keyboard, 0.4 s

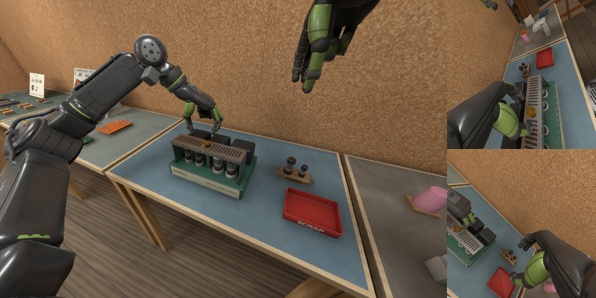R 145 59 288, 0 100 0, 24 0 97, 56, tips 15 13 124, 24 83 126, 6 84 125, -10 40 66, -21 39 59. L -62 227 401, -1 100 0, -100 -1 -10, 49, tips 15 -16 124, 23 -79 125, 6 -80 125, -10 -40 65, -21 -39 59. Camera 446, 0 60 80, 100 0 0

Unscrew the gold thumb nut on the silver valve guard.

R> z5 L> d6 f22 w2 e7 z4 thumb 0 4 0 index 0 -3 0 middle 0 -2 0 ring 0 0 1
